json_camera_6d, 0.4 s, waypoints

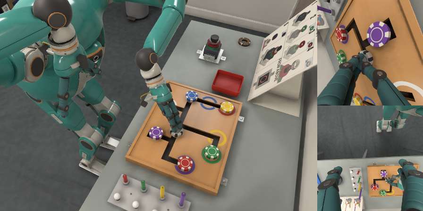R -206 -38 693, 0 62 79, 38 -72 57, 126, tips 0 -75 146, 12 74 147, -12 74 147. L 45 60 898, 35 87 35, -49 -15 86, 0, tips 0 -23 140, 12 -23 156, -12 -23 157. Camera 764, 0 -62 -79
{"right": {"position": [-0.206, -0.038, 0.693], "rotation": [-0.923, -0.304, 0.235, 0.384, -0.725, 0.572], "gripper": 0.126, "thumb": [0.000, -0.075, 0.146], "index": [0.012, 0.074, 0.147], "middle": [-0.012, 0.074, 0.147]}, "left": {"position": [0.045, 0.060, 0.898], "rotation": [-0.798, 0.471, -0.375, -0.490, -0.147, 0.859], "gripper": 0.000, "thumb": [0.000, -0.023, 0.140], "index": [0.012, -0.023, 0.156], "middle": [-0.012, -0.023, 0.157]}}

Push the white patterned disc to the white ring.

{"right": {"position": [-0.206, -0.038, 0.693], "rotation": [-0.923, -0.304, 0.235, 0.384, -0.724, 0.573], "gripper": 0.126, "thumb": [0.000, -0.075, 0.146], "index": [0.012, 0.074, 0.147], "middle": [-0.012, 0.074, 0.147]}, "left": {"position": [0.075, 0.004, 0.947], "rotation": [-0.797, 0.475, -0.374, -0.495, -0.158, 0.854], "gripper": 0.000, "thumb": [0.000, -0.031, 0.135], "index": [0.012, -0.018, 0.155], "middle": [-0.012, -0.015, 0.156]}}
